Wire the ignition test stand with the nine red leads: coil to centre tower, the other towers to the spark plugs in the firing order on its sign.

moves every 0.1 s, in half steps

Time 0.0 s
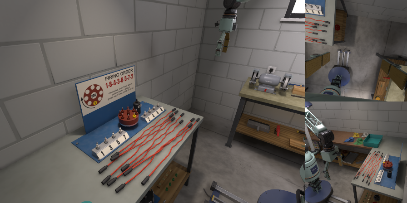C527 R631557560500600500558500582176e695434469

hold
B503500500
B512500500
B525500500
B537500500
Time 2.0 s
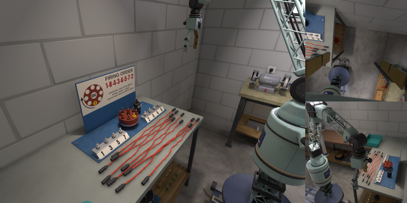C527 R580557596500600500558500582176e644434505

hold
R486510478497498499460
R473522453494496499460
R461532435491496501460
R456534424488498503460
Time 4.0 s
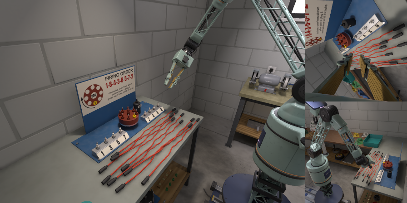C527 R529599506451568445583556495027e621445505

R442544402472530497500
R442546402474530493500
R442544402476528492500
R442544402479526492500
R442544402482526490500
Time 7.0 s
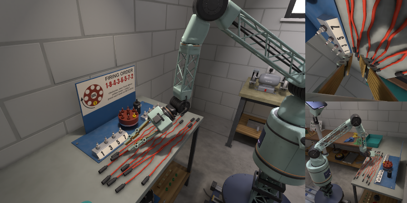C527 R474645410423551462561542433027e557485441

hold
hold
hold
R481504486
R465508470
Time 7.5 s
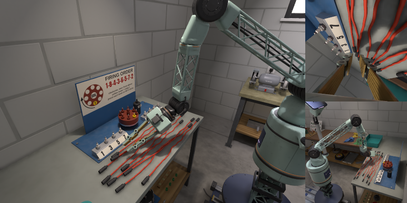C527 R471646408423551461562542433027e556486440

R455514462
R455512467
R458516475
R467518481
R477520491
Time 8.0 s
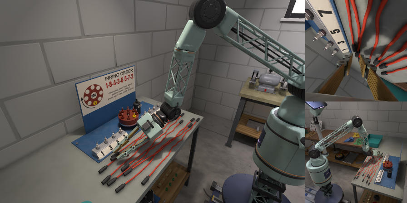C527 R461651400424552461562542434027e553492433

R485518498
R488512500
R496508500502500499473
R500504500
hold
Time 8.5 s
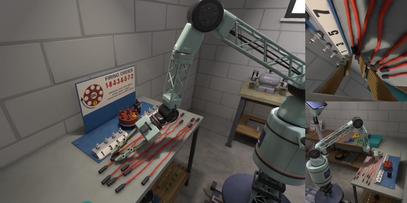C527 R459653400424552462562542434024e551495432

hold
hold
hold
hold
hold
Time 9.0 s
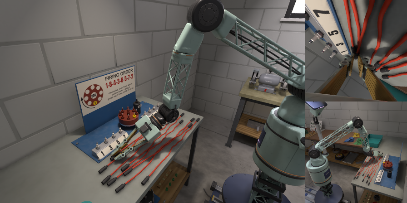C527 R459653400424552462562542434015e551494432

R500476500
R501450502501500502500
R506426510507496503500
R511418521514490503500
R521416541525482498500
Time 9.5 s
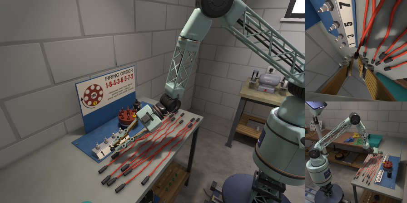C527 R461637404424553462564549440015e559482434

R533422562535476495500
R541438576541472493500
R545456583544474491500
R547466581546474490500
R546468580547474492500
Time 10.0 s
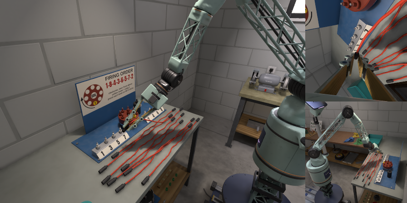C527 R472623424436570469576561480015e577459444

R544470576547476492500
R543472572547476492500
R542474570548476490500
R542474570548478490500
R537476569547478489500
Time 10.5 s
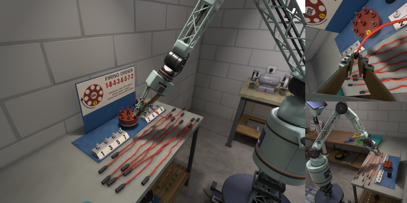C527 R484615443446583487580556524015e591446446

R532476569548478490500
R513482572548478490500
R494488573548478493500
R471494566548478493500
R445490559549478495500
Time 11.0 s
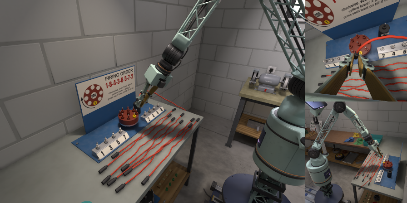C527 R485613462452587511573532561015e595442444

R440502548549478495500
R427496542550476497500
R418498543547478499500
R426506540539484499500
R432512539530488502500
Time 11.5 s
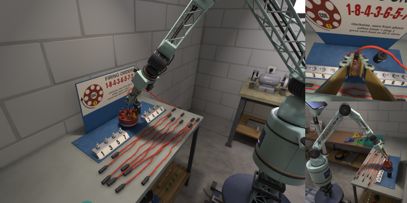C527 R465613474451580533559503580015e583453440

R440518533519494504500
R457524525510498505500
R471528518
R485526510
R492522503
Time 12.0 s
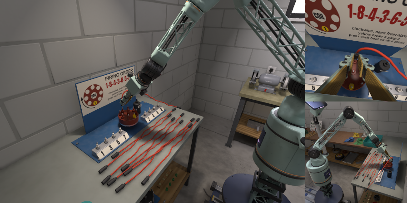C527 R457619479448577538558499581015e574462441

R497512499
hold
hold
hold
hold
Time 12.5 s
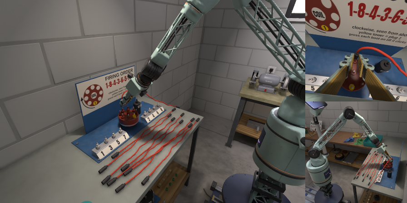C527 R457620479448577538558499581015e573463441

hold
hold
R500502500
R499508498502500499500
R499514498504500500500
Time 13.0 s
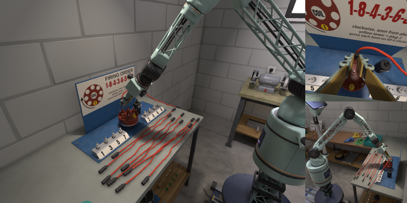C527 R457621479448577538558498581015e573463441

R499516498504500500500
R500518500
R500518500
R498516501
R500508500
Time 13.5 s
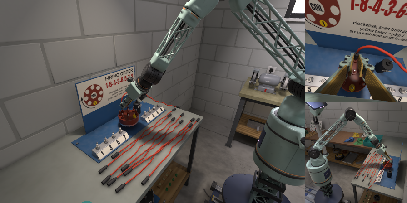C527 R456625479448576540558497581015e570466440

hold
hold
R500518500
R500530500
R498538501
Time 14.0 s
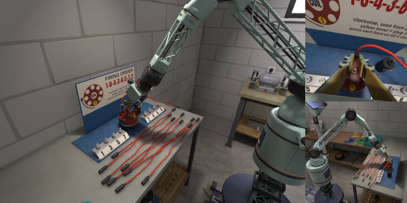C527 R457628478448576540558497581015e569468440

R498528501
R498530501
R498532501
hold
R498528501
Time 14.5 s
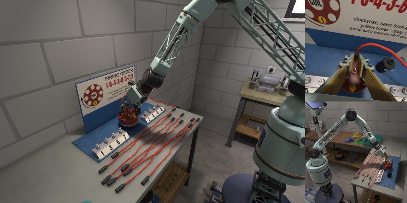C527 R457629478447574541558497581015e568469440

R498518501
R499506503
R499500503
R498496501
R498496501
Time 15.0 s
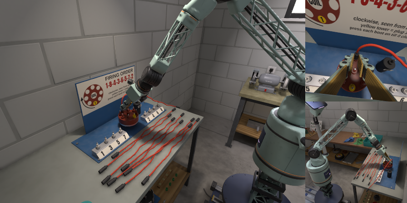C527 R457628478449577539558497581015e569468441

hold
R498502501
R498508501
hold
hold
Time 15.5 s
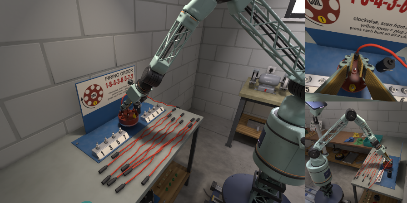C527 R457629478448576540558497581015e569468440

R500500500
hold
hold
hold
R500500500500500500500
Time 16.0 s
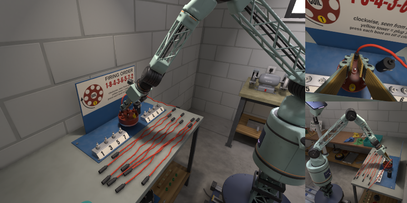C527 R457628478449577539558497581015e569468440

hold
hold
hold
hold
hold
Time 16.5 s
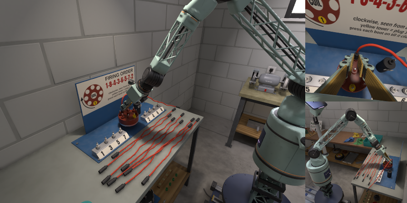C527 R457629478447575539558498582015e569468441

hold
hold
R500500500501498502500
hold
hold
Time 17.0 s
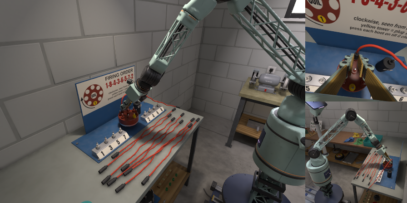C527 R457628478450577539558497581015e569468441

hold
R500500500501500502500
hold
hold
hold
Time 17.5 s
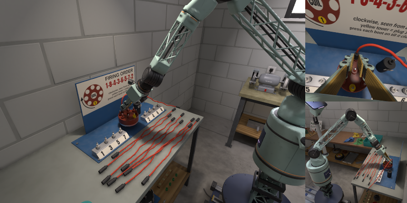C527 R457629478447575539558498582015e569468440

R500500500501500497511
R500500500500500500500
hold
hold
hold
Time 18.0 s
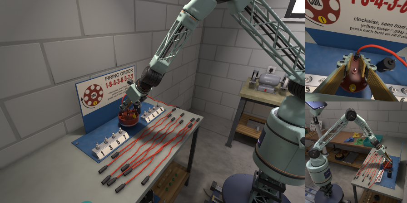C527 R456628478448576539558497581026e569468440

hold
R506494498
R515478490
R528458480
R543440468499496498500
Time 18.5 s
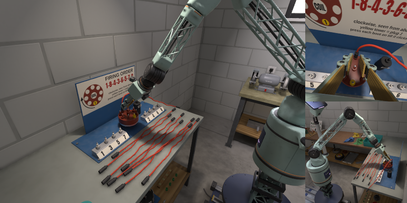C527 R461622475448576539558498582026e572464439

R557436459498488497500
R575440450497476492500
R592456446494466487500
R606476454492458484500
R610496472490458478500
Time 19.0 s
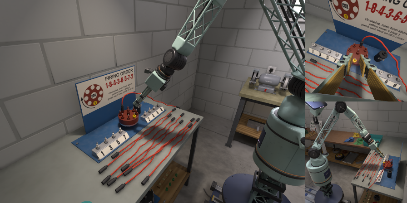C527 R484610463446581521532496595026e593444439

R604516510491464475500
R591528542489472476500
R574536557490478478500
R554532556494484483500
R546532554496486483500
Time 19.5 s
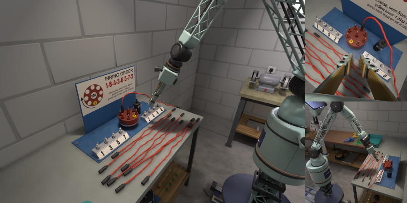C527 R502614473457590506510498600026e601439453

R543532556498486482500
R553536573499482479500
R564540590500478474500
R566540600502474470500
R565540598505472466500
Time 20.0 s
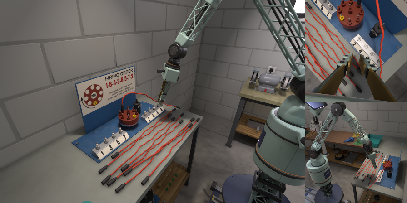C527 R518624495478597498488499599026e600444469

R565540598508472464500
R564538597511472462500
R561538592516472461500
R557538589519470459500
R552536585520472461500
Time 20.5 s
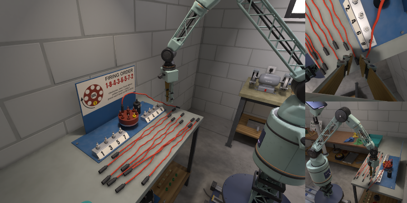C527 R534633518508600504463499593026e592456483

R548534579521476463500
R546530568518484469500
R538528559514492477500
R535522551509498485500
R527520539506502491500
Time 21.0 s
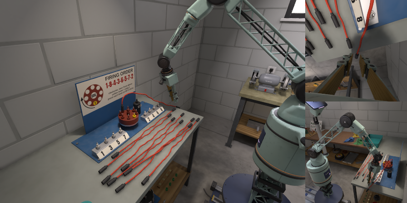C527 R546641537530594515452501588026e584468491

R517510523
hold
hold
hold
hold
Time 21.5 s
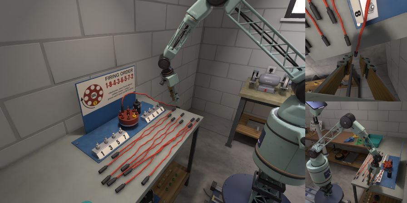C527 R548643540531593517453500588026e583469492

hold
R514516508498500501500
R530532514
R536542520498500504500
R532540517499500506500
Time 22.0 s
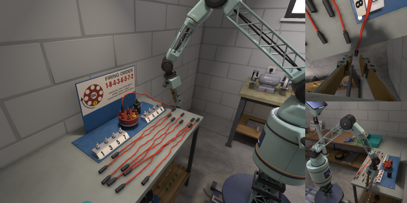C527 R554650543530594516453500588026e584471496

R527538513
R516536506499498503500
R507532503
R500524500500500500500
R496516498
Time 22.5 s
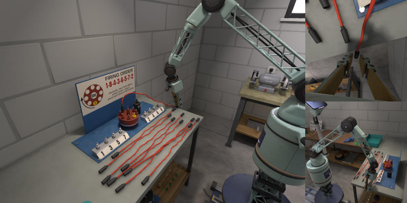C527 R557658544529595515452500588026e583475501

R497508499500500500473
hold
hold
hold
hold
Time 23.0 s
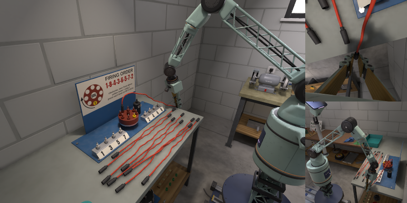C527 R557659544529595515452500588016e582476501

hold
hold
hold
R500474500501500502500
R502446499502502503500
R502422499504510510500
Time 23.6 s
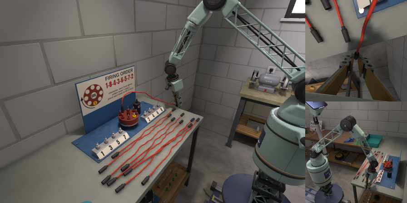C527 R557653544527595516453499588015e585471499

R504414502502520515500
R507404503500532519500
R505400504499538524500
R504402502498540527500
R500402500499542532500
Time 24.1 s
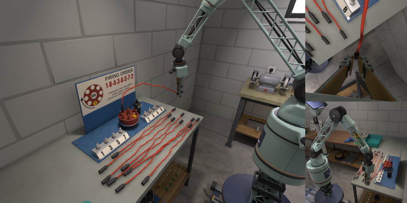C527 R558627545511598513481489598015e606449494

R497404495499542532500
R495406492500540533500
R485406488500538533500
R480406484501536535500
R474408478501534535500
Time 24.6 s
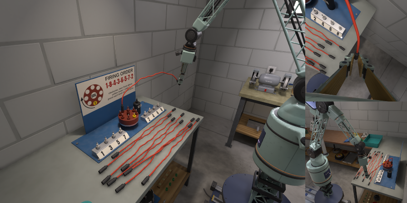C527 R555601542485598515522488597015e629430482

R468410475502534537500
R459412469501534539500
R451416465500532540500
R440422455500530540500
R428436446497528540500
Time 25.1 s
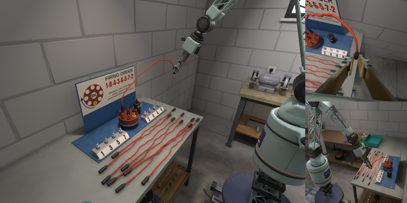C527 R543578533458587526554501584015e646419466

R419474436497524533500
R414514429500516526500
R416554428505506516500
R432582434510496508500
R442600447512492504500
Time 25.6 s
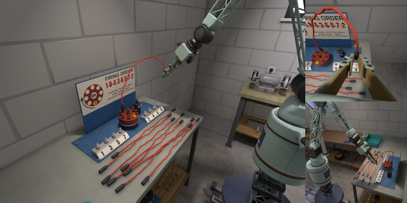C527 R524586517446577535563510577015e631423461

R451606453514490503500
R458612467513490501500
R462610481510492501500
R468600494507494500500
R474588504505498497500
